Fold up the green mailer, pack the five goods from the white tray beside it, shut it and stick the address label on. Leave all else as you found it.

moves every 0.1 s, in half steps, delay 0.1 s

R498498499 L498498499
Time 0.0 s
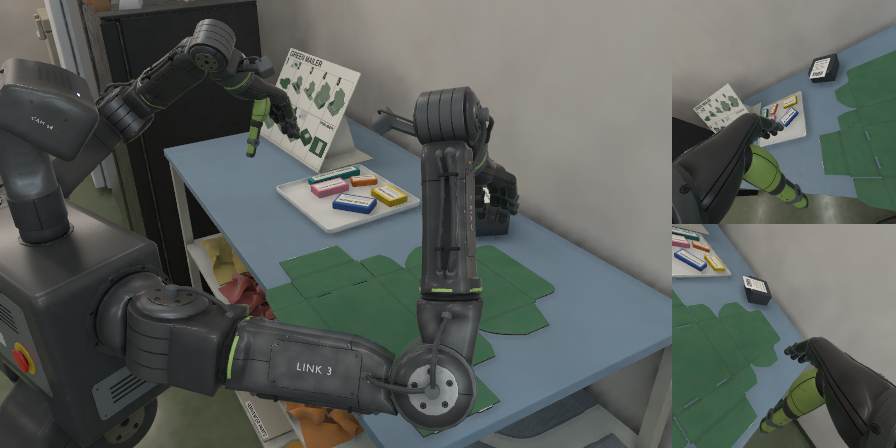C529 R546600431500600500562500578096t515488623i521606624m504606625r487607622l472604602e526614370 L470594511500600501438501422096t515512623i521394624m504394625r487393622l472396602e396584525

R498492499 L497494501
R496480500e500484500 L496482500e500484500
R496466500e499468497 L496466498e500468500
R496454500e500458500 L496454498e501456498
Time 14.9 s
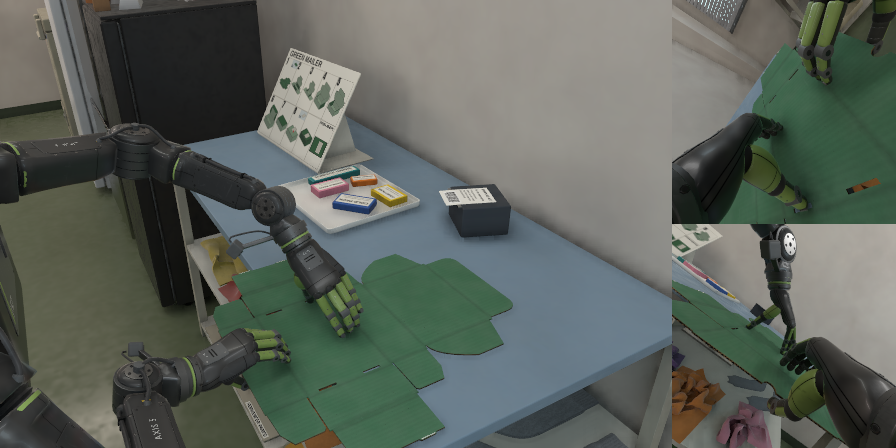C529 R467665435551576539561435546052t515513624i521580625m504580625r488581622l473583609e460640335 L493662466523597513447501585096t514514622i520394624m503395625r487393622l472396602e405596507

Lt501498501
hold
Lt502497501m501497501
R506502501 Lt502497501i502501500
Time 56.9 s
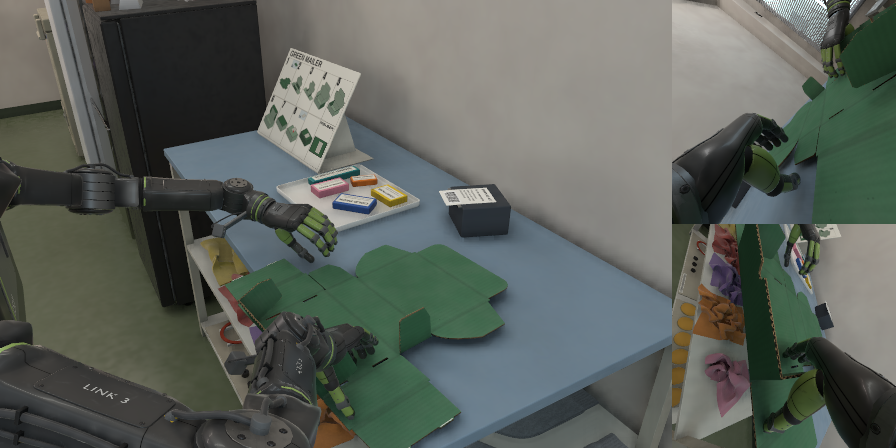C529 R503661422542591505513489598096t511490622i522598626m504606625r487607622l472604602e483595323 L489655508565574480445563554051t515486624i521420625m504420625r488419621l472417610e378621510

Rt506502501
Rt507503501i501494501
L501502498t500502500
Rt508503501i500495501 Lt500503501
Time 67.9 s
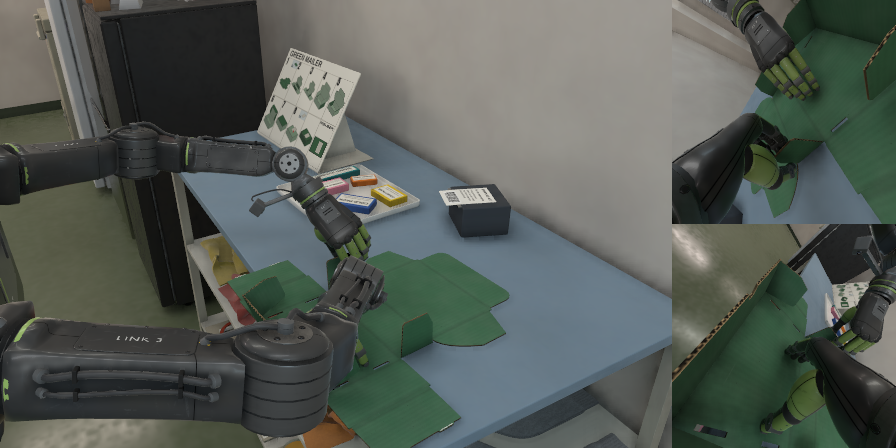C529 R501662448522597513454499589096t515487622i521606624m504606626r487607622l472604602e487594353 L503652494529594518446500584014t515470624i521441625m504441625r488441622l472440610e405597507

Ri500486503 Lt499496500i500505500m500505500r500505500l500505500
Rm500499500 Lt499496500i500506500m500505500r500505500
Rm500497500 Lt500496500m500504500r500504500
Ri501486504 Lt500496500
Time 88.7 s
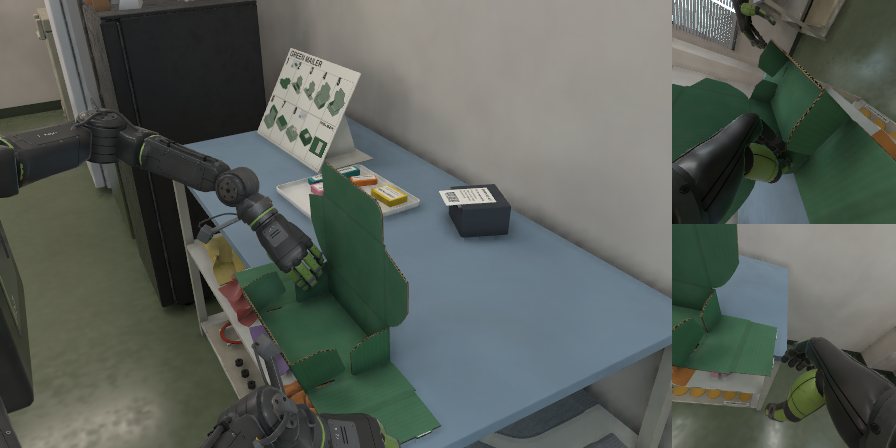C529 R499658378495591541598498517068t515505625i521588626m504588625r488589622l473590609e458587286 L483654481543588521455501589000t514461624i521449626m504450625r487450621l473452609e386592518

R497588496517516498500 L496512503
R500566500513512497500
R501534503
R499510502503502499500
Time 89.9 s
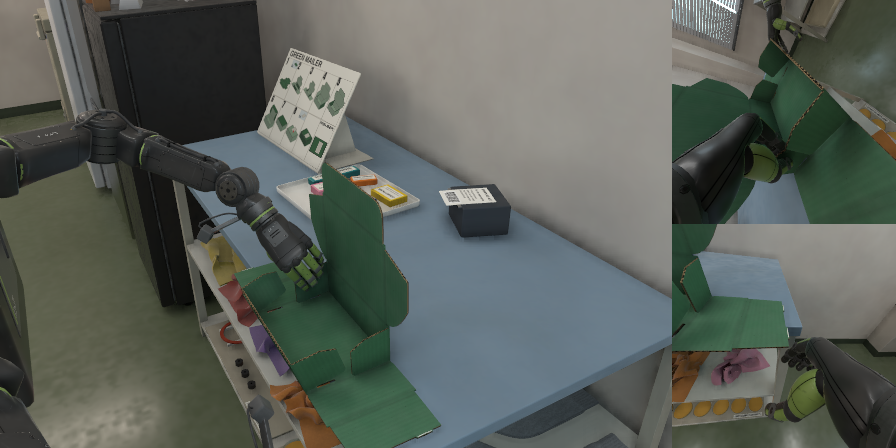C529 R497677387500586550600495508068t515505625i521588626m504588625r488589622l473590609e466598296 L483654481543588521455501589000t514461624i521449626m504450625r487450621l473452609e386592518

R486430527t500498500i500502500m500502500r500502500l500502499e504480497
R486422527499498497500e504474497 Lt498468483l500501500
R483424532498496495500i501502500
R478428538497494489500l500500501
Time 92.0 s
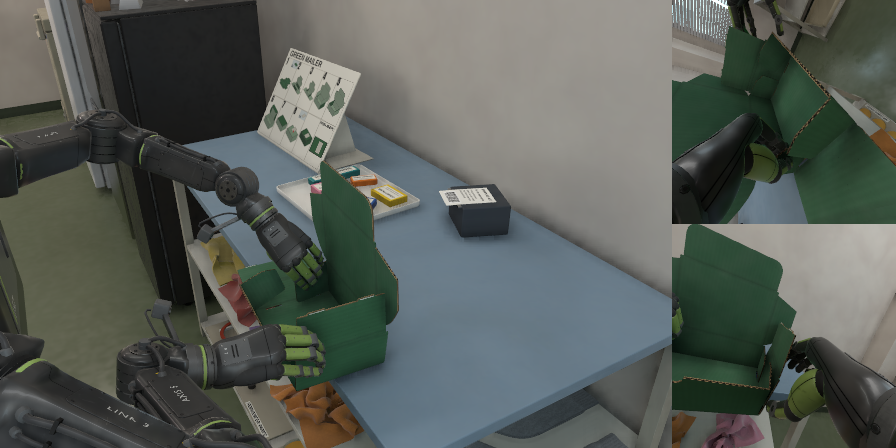C529 R481645417553573543580440503060t515510625i521586625m504583625r488584622l474583611e479615335 L483654481543588521455501589000t514461624i521449626m504450625r488451621l472453609e386592518

R484498528496512491500t500505500m500495500r500495500e487542556 Lt506466482i498523489m501510495l501500500
R491498522496510491500t501499500i500495500m500495500r500495500l499495498e489532539
R501496516497504494500t501499500m500499500r500494500e492518520
R507496513496500495500t502507500i501497500m500499500l500498500e495510504
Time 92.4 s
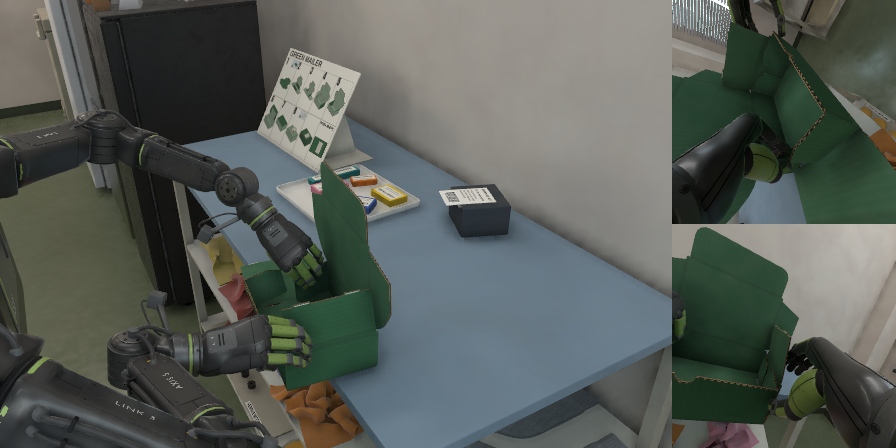C529 R479644421560571537576435499052t514511625i520579625m504577625r488577622l472578609e477622343 L483654481544588521455501589000t515461624i521450626m506450625r488451621l473453609e386593518

R509496509496498495500e496506500
R511496514491496495500t501509499i501496500m500499500r500498500l500497500e497504501
R510500519487494495500t501507499i501495500m500497500r500497500l500496500e497504505
R506504523479492498500t501506499i501495500m500496500r500496500l500496500e497506510
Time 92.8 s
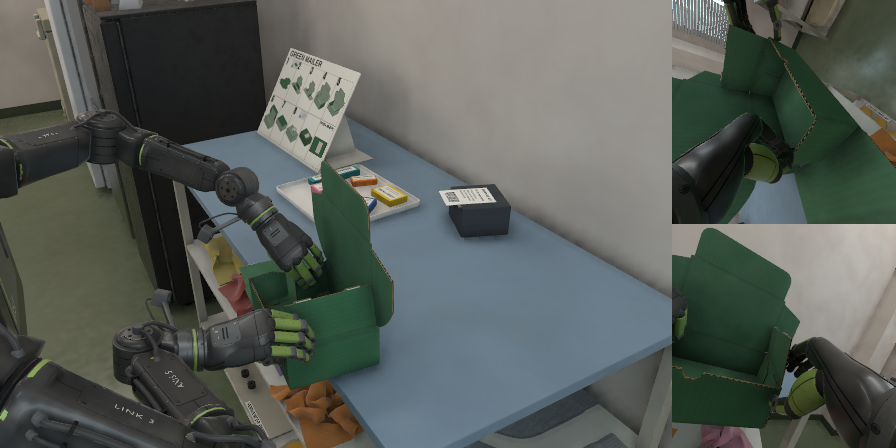C529 R481644423562571534574433503044t515518624i520576625m504577625r488574622l472576609e476623343 L483654482543588521455501589000t515461624i521450626m506450625r488451621l473453609e386593518

R501504528472490501500t501506500l500496500e495508513
R498506526473490504500i501495500m500497500r500497500e498504517
R498506521479494505500t501506500l500497500
R499504515489496503500r500498500
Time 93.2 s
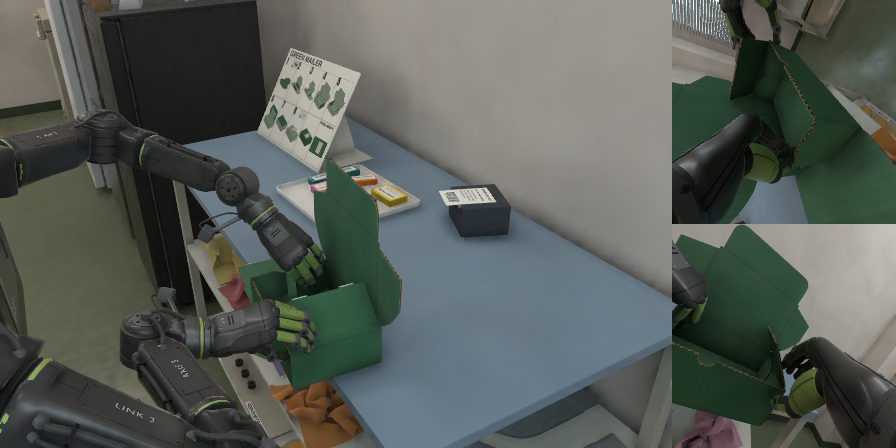C529 R481645426560576524574435518038t514521624i519575625m504573625r488569622l472571609e476624345 L483654482543588521454501589000t515462624i521450626m506451625r488452621l473453609e386593518

Rt502504499l500499500
R501504507t502503499
Rt502501500i502496500
Rt502500500i502497500
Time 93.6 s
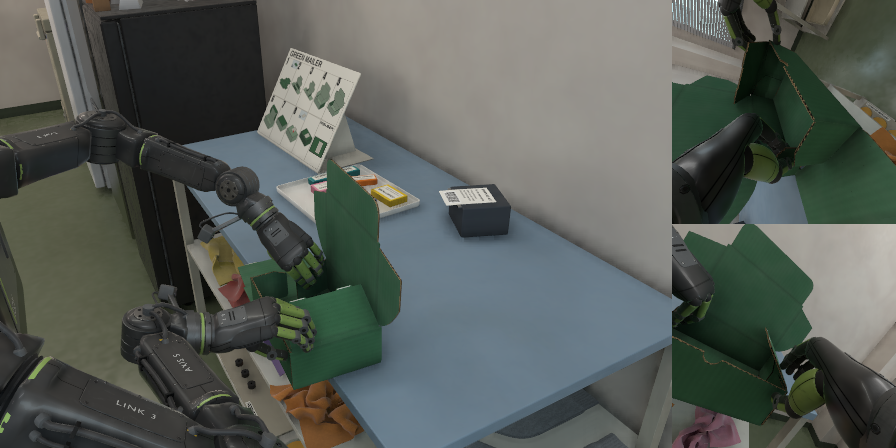C529 R481645426560577522575436520037t514521624i519574626m504572625r488568622l472570609e476624347 L483654482543588521454501589000t515462624i521450626m506451625r488452621l473453609e386593518

Rt502499500i502498500m500501500
R496506512497498501500
R492508520496500503500t501499500e490516520
R493510523490498511500e485522517
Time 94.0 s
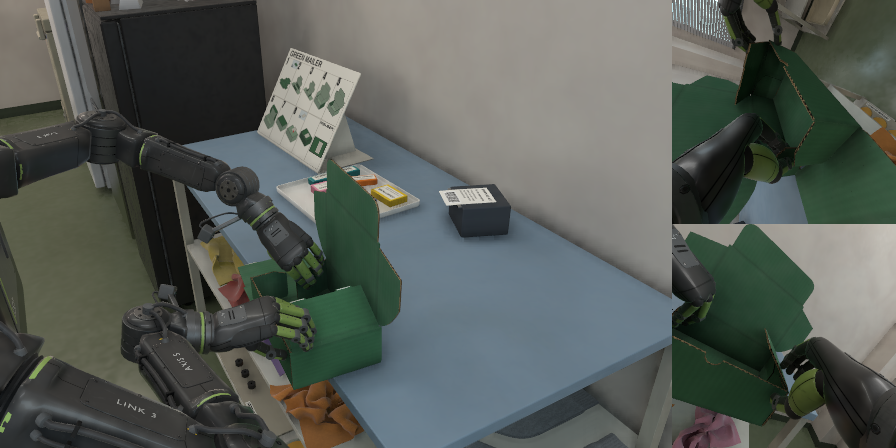C529 R480645428560577521575437520040t515520624i519576626m504573625r488568622l472570609e475625349 L483654482543588521454501589000t515462624i521450626m506451625r488452621l473453609e386593518

R497510519481494519500t500499500i502496499e494510508
R501508512475486523500
R503506508476480521500i501499499m500502500r500508500l500508500 L493524496500502504500
R503508504476476519500i501499500
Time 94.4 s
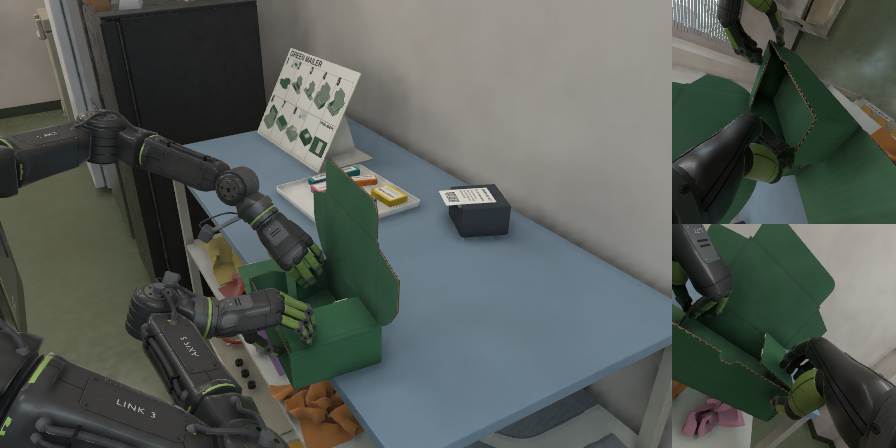C529 R480646430550586514580449532042t515519624i520576625m503574625r488568622l472570609e475625350 L483654482543588521455501589000t515462624i521450626m506451625r488452621l473453609e386593518

R501500498507506495500i501499500m501501500l500506500 L500500500500500500500
Rt500500501
Ri501498500
L499502497
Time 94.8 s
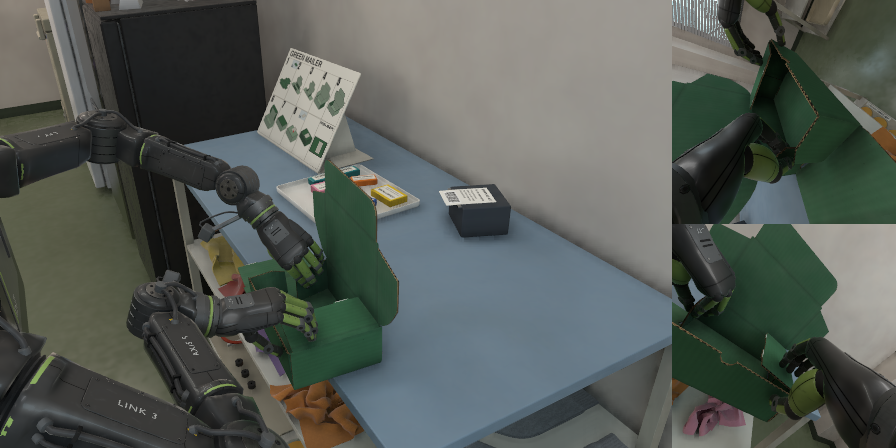C529 R480646431550585515580448530044t514517625i521576625m504575625r488576622l472578609e475626349 L484654482544587521455501589000t516461624i521449626m506450625r488452621l473453609e386592518

Ri500497500
R499502497495496504500t501502500 L499504497
R502504496488488510500 L497512496499500502500
R504508497482480513500i500496500 L495518493501502503500
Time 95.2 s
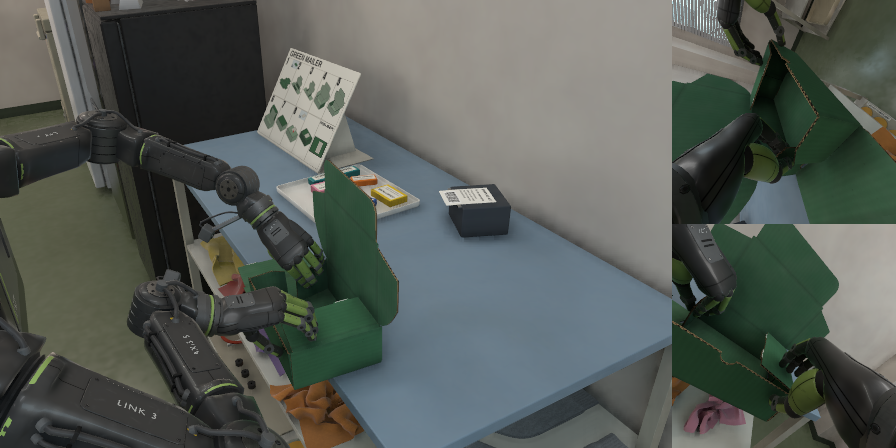C529 R480646431548586514580450533043t515518625i521577625m504575625r488576622l472578609e475625349 L484654482544587521455501589000t516461624i521449626m506451625r488452621l473453609e386592518

R505510498481476515500e516470477 L493524492502502505500
R505510498480476517500t500501499i500496500m500500501 L493528492
R505508498478474516500t500501499 L493528492
R504510497481470515500t500491499i500508500m500510501r500509500l500509500
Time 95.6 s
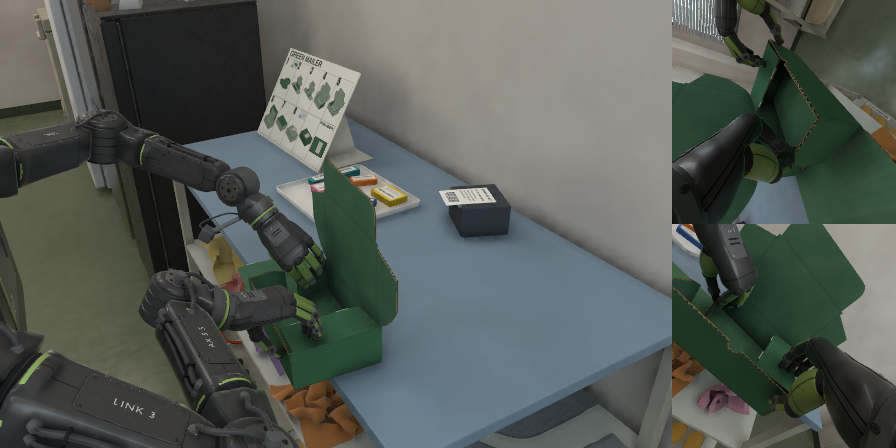C529 R480647430537593508576465555040t516519624i521573626m504575624r488576622l472578609e479618344 L484654482544587522455500589000t516462624i521449626m506451625r488452621l473453609e386593518

R505512496485468512500t499487500i500514500m500515502r500511500l501510501 L492528494
R504512493487466511500m500517501r500510500
R505512491488464510500t500494500m500513501
R505514491491464509500t500499500l500502500
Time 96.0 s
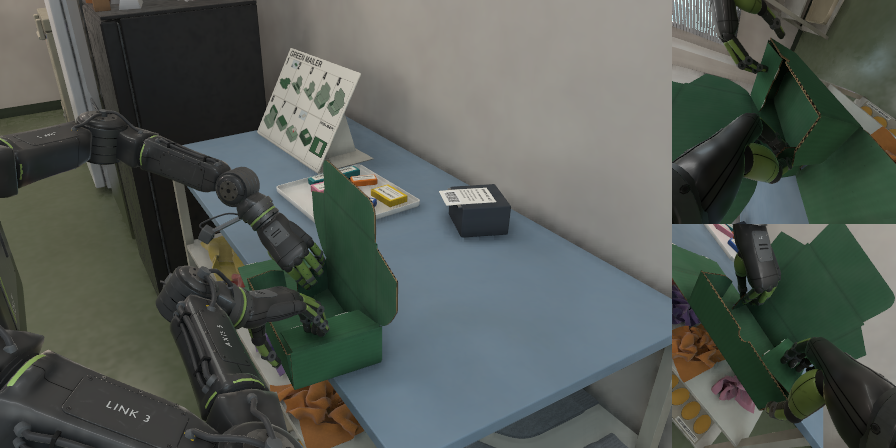C529 R480648429530595506561476576068t515507624i521587626m503591625r488587622l473588610e481613336 L484654482544587522455500589000t516462624i521449626m506451625r488452621l473453609e386593518

R505514491491466509500m501503501e505468460
R506514489493466510500t500502500i500498500m501497501r500498500l499500500
R509514491492464512500t500501500
R514516494492464512500t500501500m500496500
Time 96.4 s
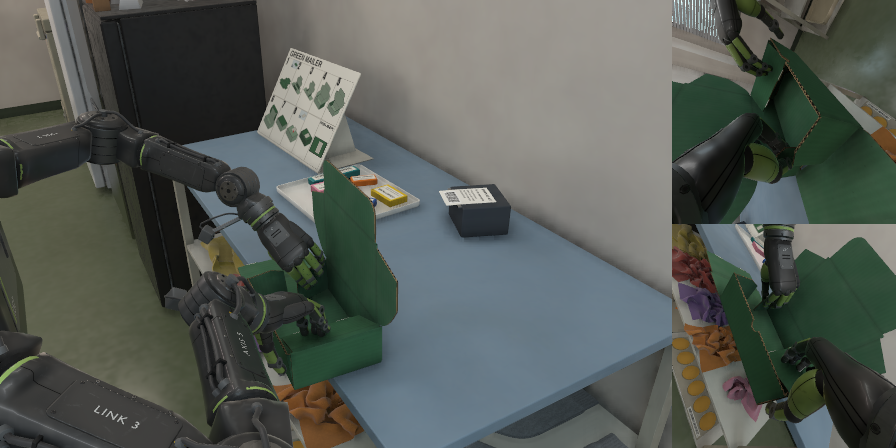C529 R481650428523597508540483590067t515508624i521586626m504593626r487588621l473587610e481606327 L484654482544587522455500589000t516462624i521449626m506451625r488453621l473453609e386593518

R520516497492466512500m500496500
R522516498491466513500m500495500l500502499
R525514499493466514500m500495500r500499500l500503499
R527514500494466512500t500508500i500496500m500499500l500504499
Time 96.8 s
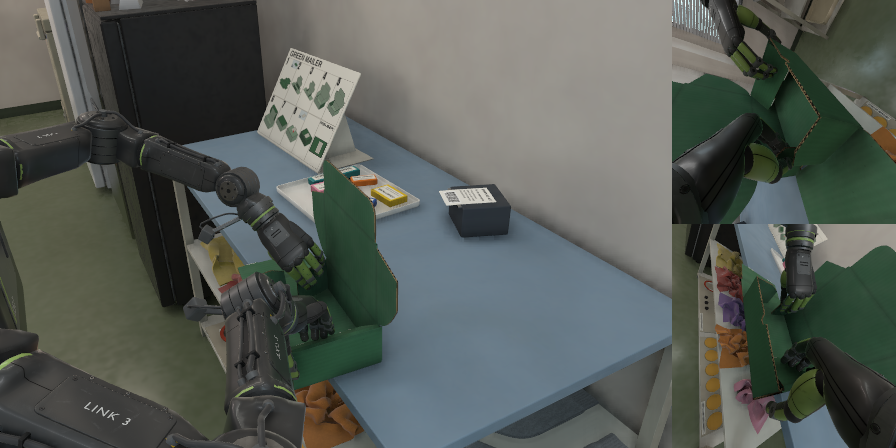C529 R484652428514599508516490598064t515508624i521585626m504588626r488588621l473586610e482600325 L484654482544587522455500589000t516462624i521449626m506451625r488453621l473453609e386593518

R528512499493466510500r500499500
R530512502493466510500t500507500
R533512506491466509500t500506500i500496500m500497500
R534512509491466509500t500505500i500495500m500496500e511494540
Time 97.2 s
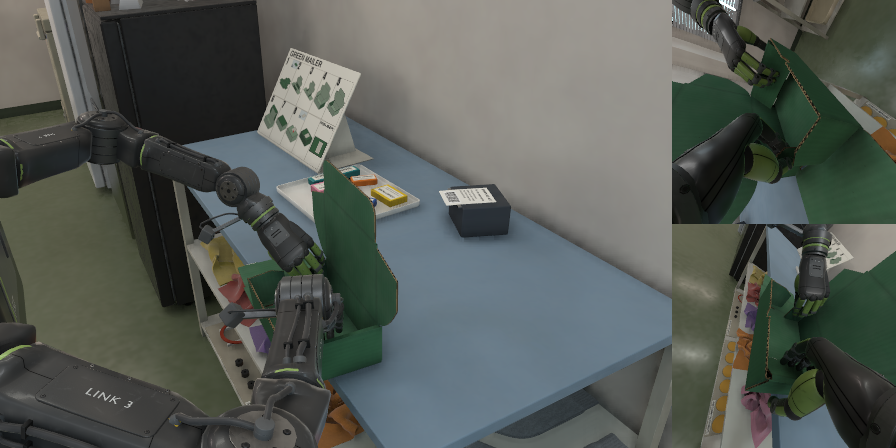C529 R489654429507600506494494600055t515515624i521582626m504588626r488588621l472590609e484596326 L484654482544587522454500589000t516462624i521449626m506451625r488453621l473453609e386593518

R534512509492466507500t500504500e510502546
R531512509493468505500t500504499i499495499m500496499r500499500e508504545
R526510507494474503500t500504499i499494499m500496499e506508541
R518506505496482503500
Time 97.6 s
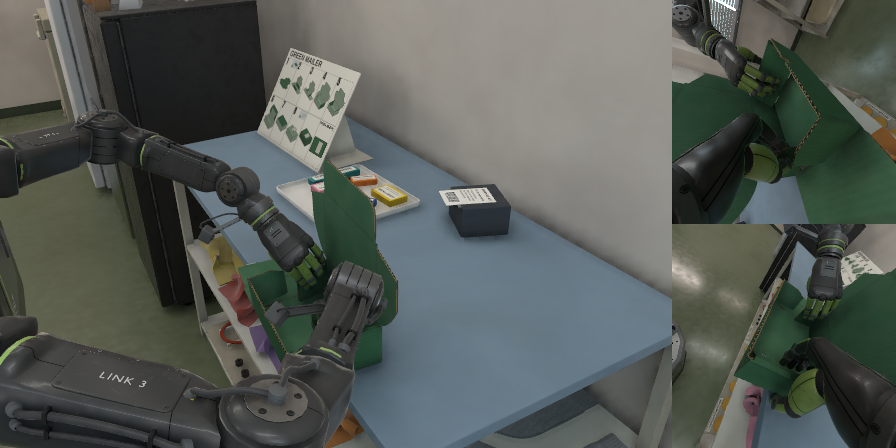C529 R495656431501600501470499595046t515521624i521579625m504583625r488587621l472590609e486596335 L484654482544587522455501589000t516462624i521449626m506451625r488453621l473453609e386593518

R511506501t500502500i500495500m500498500r500499500
R505506498500496500500t500502500i500495500m500498500
R504506497t500502500
R504506497502500501500t500502500i499495500m500498500r500499500
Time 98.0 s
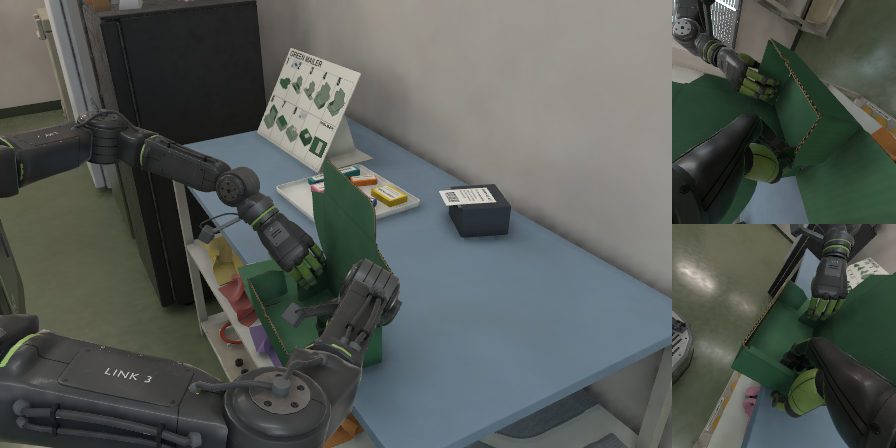C529 R497657432500600501464500593040t515524623i521576625m504580625r488586621l472590609e486598339 L484654482544587522455500589000t516462624i521449626m506451625r488453621l473453609e386593518

R504506497502500501500t500502500
R504504497t500502500m500498500
R504504497502498501500t500502500i500496500m500498500r500499500
R504506497t500503499i500495499m500498500
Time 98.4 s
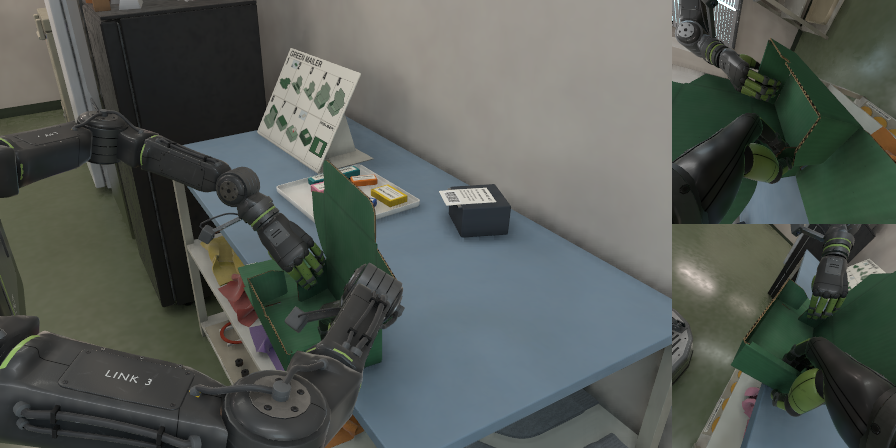C529 R498658431500600502463498593036t515526623i521574625m505578625r488585621l472590609e486599339 L484654482544587522455501589000t516462624i521449626m506451625r488453621l473453609e386593518

R504506497502500501500t500504499i500494499m500497500
R503506499502498501500t500505499i500494499r500499500
R504506497t500505499i500495499m500498500r500498500
R504506497502498501500t500506499i500494499m500498500
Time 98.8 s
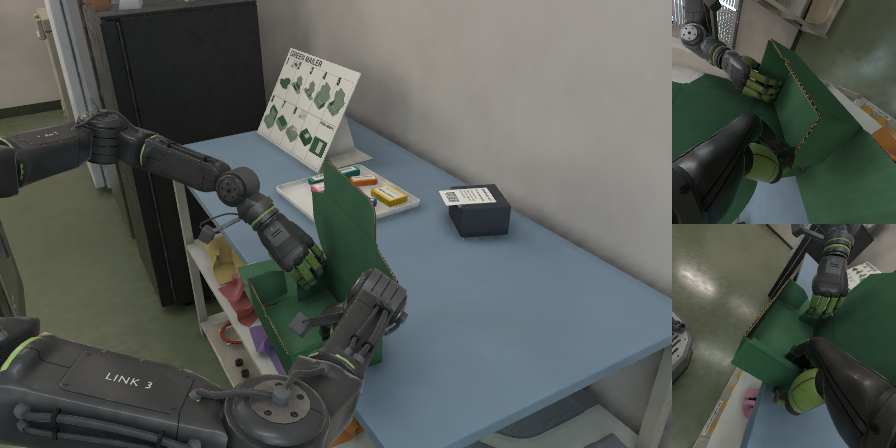C529 R498659431499600503462497593028t516530623i521571625m505575625r488584621l472590609e485600339 L484654482544587522455501589000t516462624i521449626m506451625r488453621l473453609e386593518

R504506497t500506499i500493499m500497500
R504506497504500500500t501506499i499492499r500498500
R502506496510500503500t501507499i499491499m500497500
R503506495512500504500t501509497i499490498m500497499r500498500
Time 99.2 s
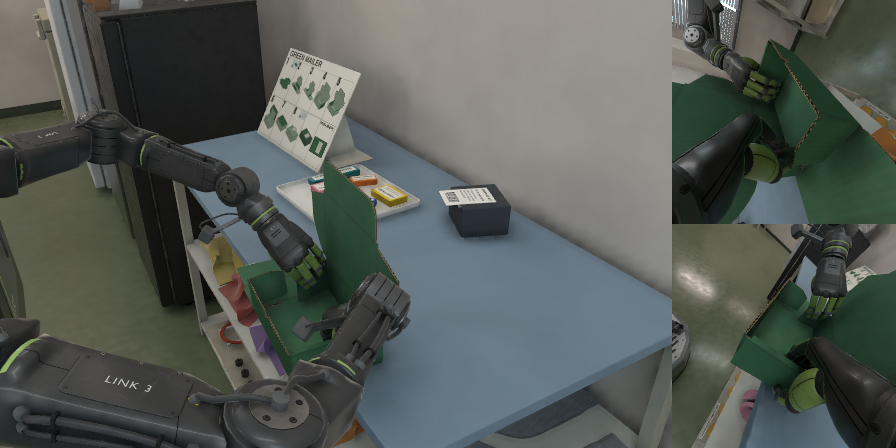C529 R499660431498600506462493592024t516533622i521570625m505573625r488582621l472590609e485601339 L484654482544587522455500589000t516462624i521449626m506451625r488453621l473453609e386593518

R502506496507500504500t501510497i500489498m500497499r499498500
Rt501511497i500487498m500496499r499498500
Ri499487497r500497500
Rt501512496i499486497
Rt501515495i499485496m500495499r500497500
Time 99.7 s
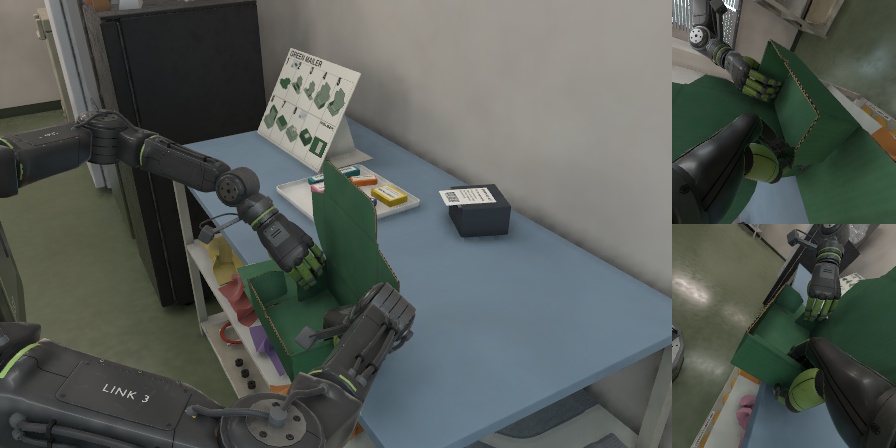C529 R499660431496599511462488592022t516534622i521570625m505571625r488578621l472590609e484603337 L484654482544587522455500589000t516462624i521449626m506451625r488453621l473453609e386593518

Rt501516494r500497500l500499500
hold
Rt502518494i499484496m500495499r500497500
Rt502518493i499483495r500497500l500498500
Rt502520492i499482495m500494498r500497500
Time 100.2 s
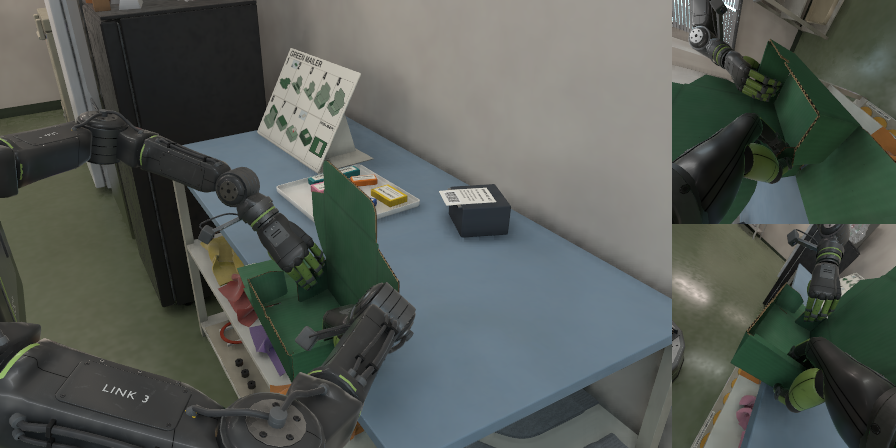C529 R499660431496599511462488592021t516535622i521570625m505571625r488574621l472588609e484603337 L484654482544587522455500589000t516462624i521449626m506451625r488453621l473453609e386593518

Rt502521492i499481495m500493498r500496499 L491522495t502478491i499514494m499506497
Rt502522491r500496499l500498500 L491508495t500496499i500502499m500501499r500501500
L493498496t500502500i499498500m500498500r500498500l500498500
R500504500t503524489i499481494m500494498r500497500 L496496495t500503500i499496500m501496500r500496500l499496500
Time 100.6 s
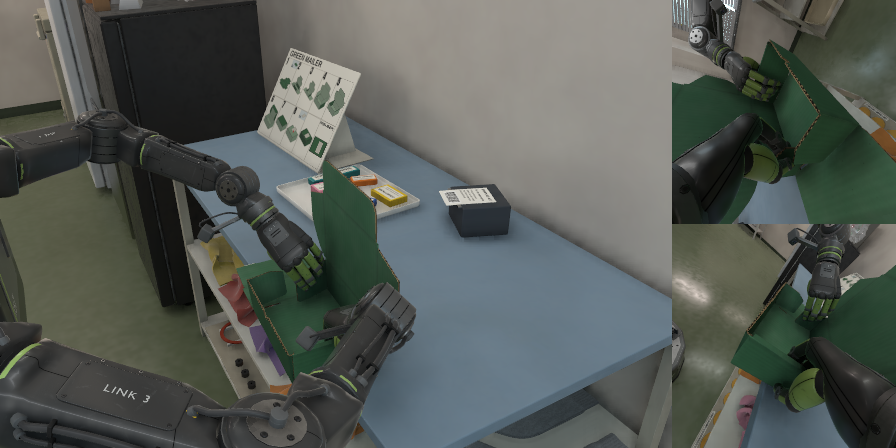C529 R499660431496599511462488592019t516535622i521568625m504569625r488570621l473586609e484603337 L483654481542588522455500589000t515463624i522448626m506450625r488453621l473453609e386592518

Rt503525489i499481494m500494498l500498500 L493480492t500507500i499491500m501492500r500489500l499492500
R498500499 L485440485t500520500i500476499m500480501r500478501l498478501
R496496500t504524489i500481494m500494499r500497500l500498500 L480414478496494500500t500510500i499489499m499489500r500489501l500488501e483452511
Rt503518492i500483494m500495499r500497500l500498500 L480422465488482501500t500510500i500489500m498488500r500490500l500487500e486456509
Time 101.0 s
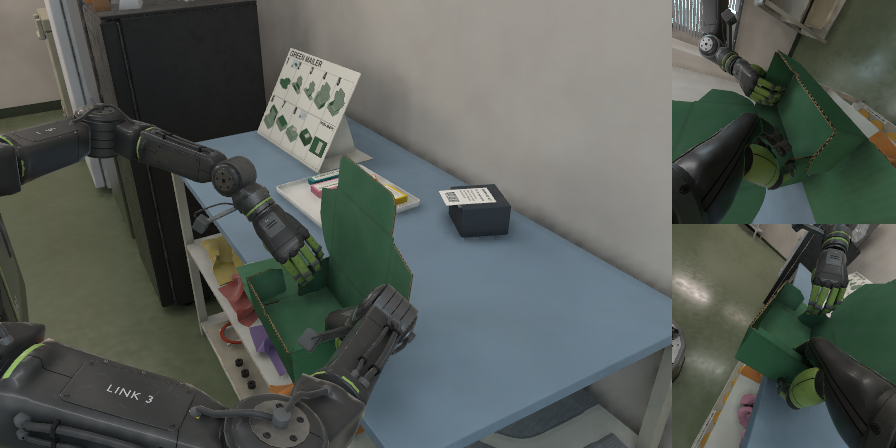C529 R499660431496599511462488592004t516544619i520562624m504565623r488568621l473583609e484603336 L481644479541589521454501589031t515478624i521430625m507434626r488434622l471435610e384587520

Ri500482494 L485450459483472502500t500501500i500497500m498494500r499493500l501492499
R498498499t502518491i499481493m500494498r500497500l500498500 L493472458480468503500m498494500l501491499
Rt502519490i499480493 L498486461480466503500t500499500i500499500
R503498499500498500500t502520490m500494498r500497499l500498500 L498492461480466503500l500497500
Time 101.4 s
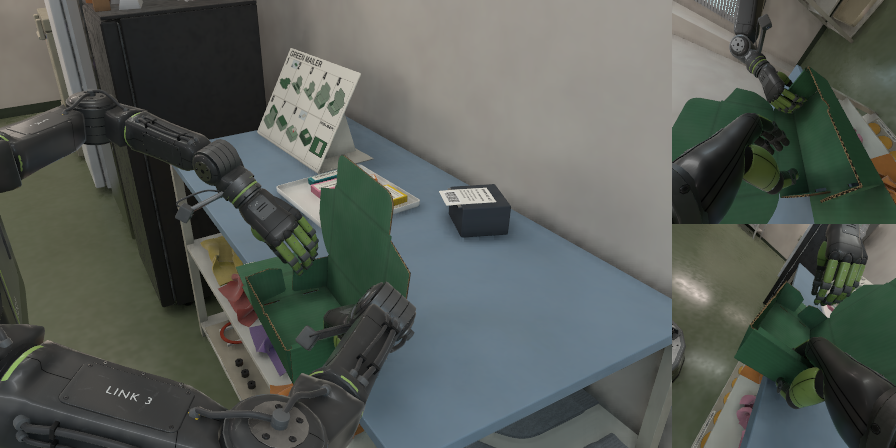C529 R499660431496599511462488592004t516544620i520562625m504564623r488565621l473581609e484603336 L479637471536591518437510577036t515479624i521428625m504428626r487428622l473427609e383583520

R507498499500496500500 L497494462478466502500
R510498498500494500500 L497494462478466502500
R512498499501494498500t503521490i501480492m500493498r500498500l500498500 L497494462480466503500
R513498500501494498500 L497496462480466503500
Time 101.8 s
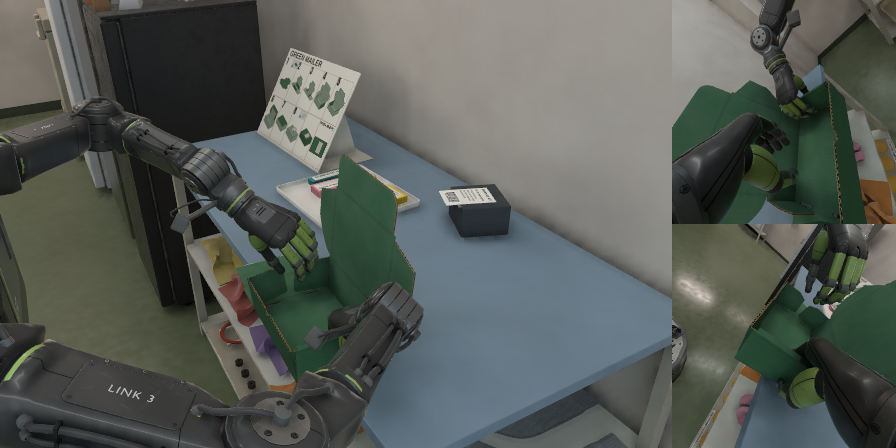C529 R501660431495599511458488590004t515543621i520561625m504563624r488564621l472579609e484604338 L478636462530595512418519554036t515479624i521428626m504428626r487428622l472425609e386588518

R514498498500494500500 L497496462480466503500
R514498498500494500500t502523489i498480492r500497499l500498500 L497494462480466503500
R512496499500494500500 L497494462480466503500
R509496500 L497496462479466501500
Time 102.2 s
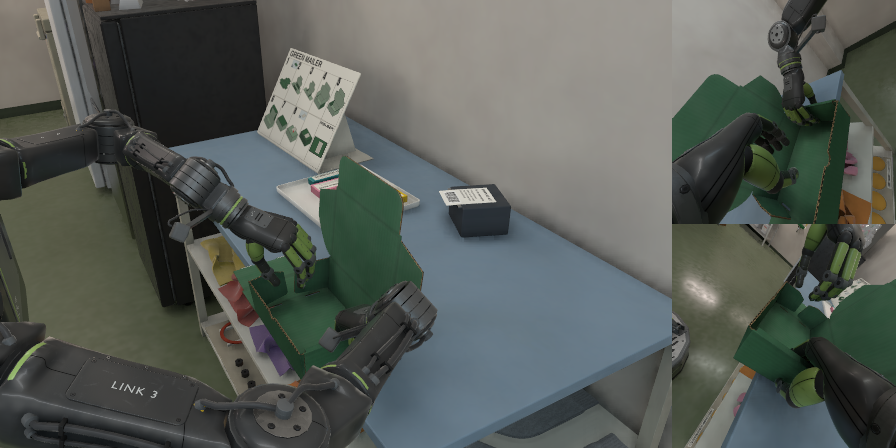C529 R505660431495599511454488588004t516543621i522561625m504562624r487563621l472577609e485604341 L478635454526596505407524529036t515479624i521428626m504428626r487428622l472425609e391594516

R507498499500498500500i498479492m500493497l500498500 L497496462481466502500
R503502499e501494507 L498498461481466502500
L502500456483466498500
Ri500479491l500498500 L505504451485466494500
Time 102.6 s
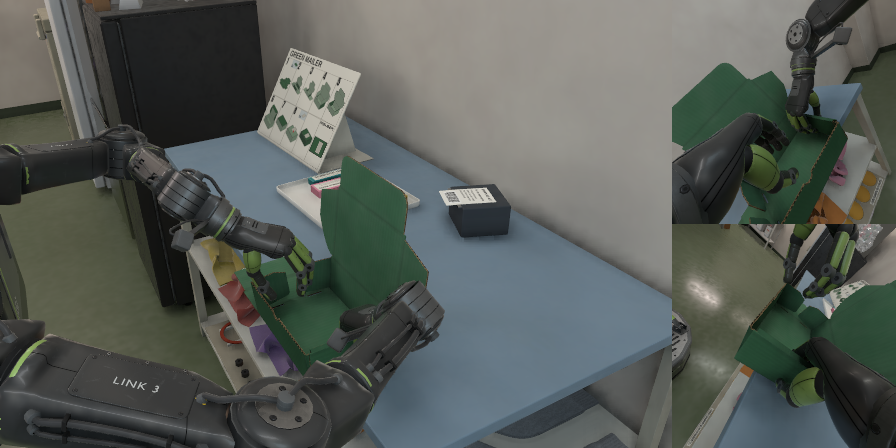C529 R506660431494599511453488588004t515543621i519561625m504562624r487563621l472575609e485604342 L478635447526597498403526504036t515479624i521428626m504428626r487428622l472425609e396599512

L508510446488466492500
L514514442495464488500e561540435
Rl500498500 L518518439497464485500e563540422
L520520436498466481500e558542413
